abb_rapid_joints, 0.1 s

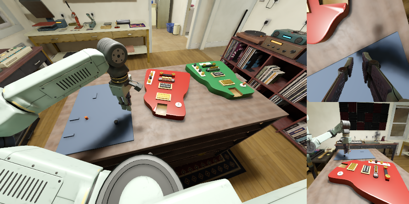R joints -71 105 67 126 64 99 59, 574 24 89, 0 0 -100, -87 49 0, 21. Torso joints 618. Base. Head -14 48. Camera 232 -19 465, 65 -16 -74, -24 -97 0
MoveAbsJ [-70.7,104.7,66.7,125.5,64.0,99.3,59.3], vmax, fine, tool0;
g_MoveTo 21.2;
Set_torso [617.6];
Set_base [0.0,0.0,0.0];
Set_head [-13.9,48.0];

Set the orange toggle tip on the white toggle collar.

MoveAbsJ [-77.7,104.4,67.6,123.0,65.2,99.9,70.2], vmax, fine, tool0;
Set_head [-13.8,48.0];
